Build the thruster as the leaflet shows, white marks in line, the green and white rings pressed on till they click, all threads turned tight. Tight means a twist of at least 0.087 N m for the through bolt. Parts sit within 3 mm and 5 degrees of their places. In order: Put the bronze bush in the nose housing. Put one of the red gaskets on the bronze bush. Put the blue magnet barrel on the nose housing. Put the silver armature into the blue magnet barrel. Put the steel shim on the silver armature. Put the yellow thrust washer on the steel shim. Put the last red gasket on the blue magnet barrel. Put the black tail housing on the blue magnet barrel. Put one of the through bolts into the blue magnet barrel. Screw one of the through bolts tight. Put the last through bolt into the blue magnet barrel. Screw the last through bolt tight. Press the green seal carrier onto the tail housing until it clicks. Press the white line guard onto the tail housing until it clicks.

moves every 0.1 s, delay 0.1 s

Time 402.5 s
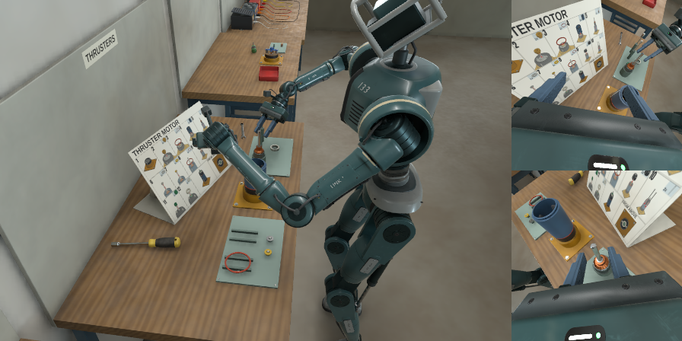C537 R505709589449564442425500567040e599650649 L467672523487561578599500517107e530673442

R496505495
R498501498501500500500
hold
R501500500500500500460
hold
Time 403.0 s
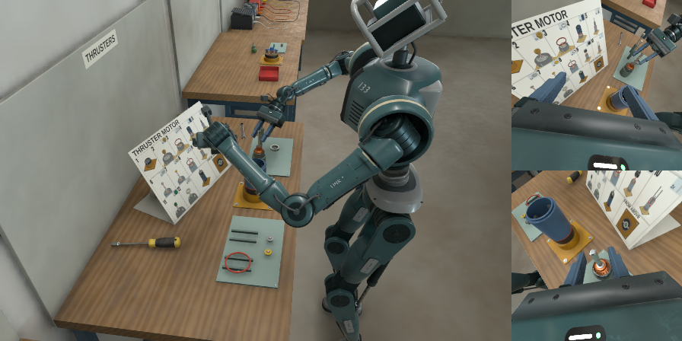C537 R503711586449564443425500567040e596654647 L467672523487561578599500517107e530673442

hold
hold
hold
hold
R500500500
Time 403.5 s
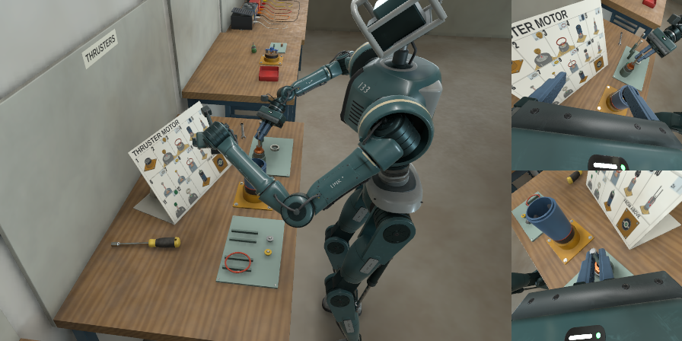C537 R503711586449564443425500567009e597654647 L467672523487561578599500517107e530673442

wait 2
R500489500
R500477500
R500466500
R501461499
R505461491500496501500
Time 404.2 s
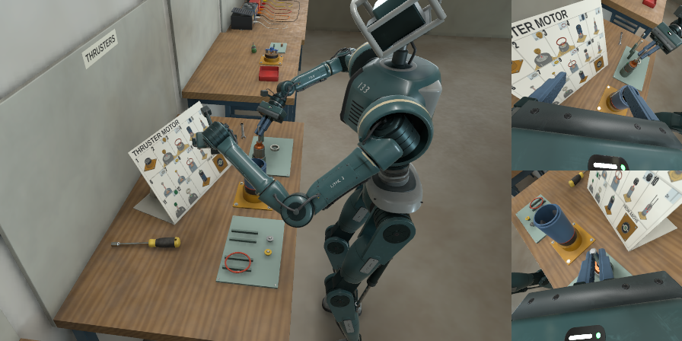C537 R503704586449565443425501567009e597650649 L467672523487561578599500517107e530673442

R509461481500492501500
R514462471499489501500
R517463466499487501500
R519467462499486500500
R519470459499486500500
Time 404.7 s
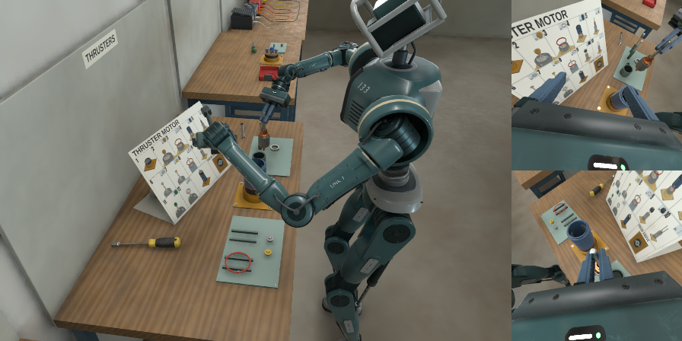C537 R509684575459564436416501555009e596646650 L467672523487561578599500517107e530673442

R518474456499486501500
R514479456499487501500
R507485462499489501500
R500489471499491500500
R498494485
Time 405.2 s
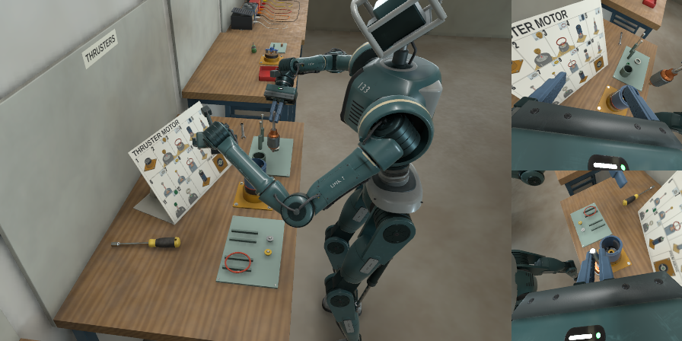C537 R516672553475564427406501533009e582652645 L467672523487561578599500517107e530673442

hold
R501499500
hold
hold
hold
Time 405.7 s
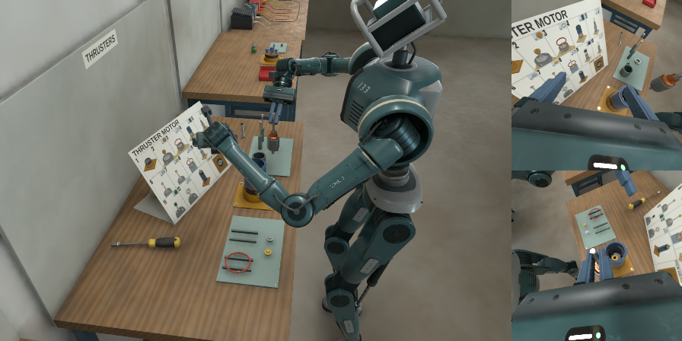C537 R516671549478564426404501529009e578654643 L467672523487561578599500517107e530673442

hold
R492498494
R482497487499500501500
R475497482
R473497481
R474499481
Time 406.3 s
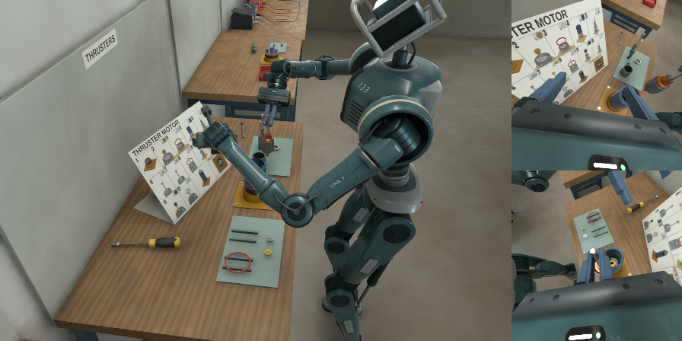C537 R509671544478563426404501529009e570657638 L467672523487561578599500517107e530673442

R477502482500500501500
R485512488
R494521496
R500525501
R501523501
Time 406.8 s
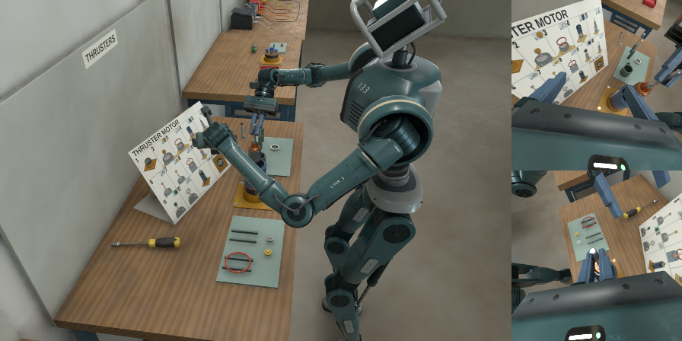C537 R499677537477563426404500529009e562662630 L467672523487561578599500517107e530673442

R500520501
R501517500
R501509500
hold
hold
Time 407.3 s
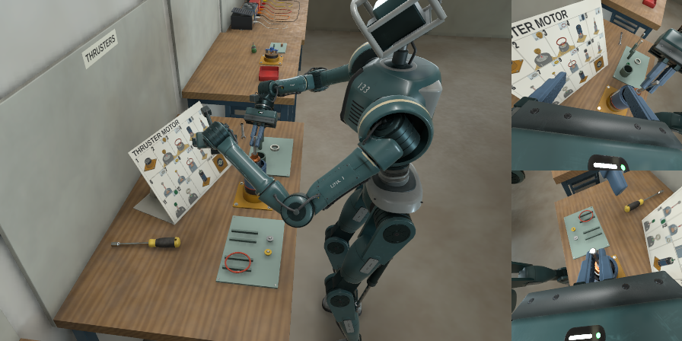C537 R500687537478564426404500529009e564666630 L467672523487561578599500517107e530673442

hold
hold
R500504501
R500510501
R500513500
R500510500
